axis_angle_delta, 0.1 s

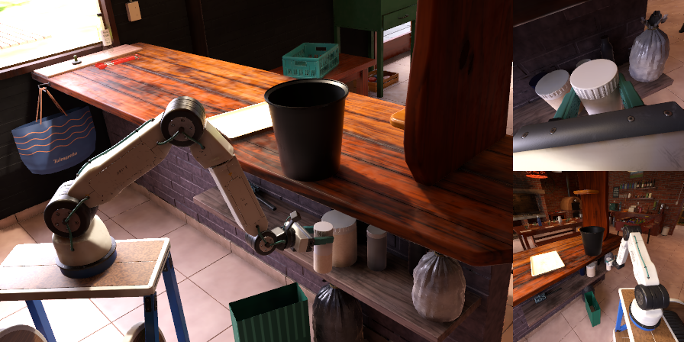R 378 -748 272, 45 -85 -28, -88 -47 0, 55. Camera -1028 -736 1249, 88 11 -46, 7 -99 -10

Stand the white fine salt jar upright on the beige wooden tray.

position: -0.1 4.4 3.3; rotation: 1.00 0.00 0.05 0.5; gripper: 4.5
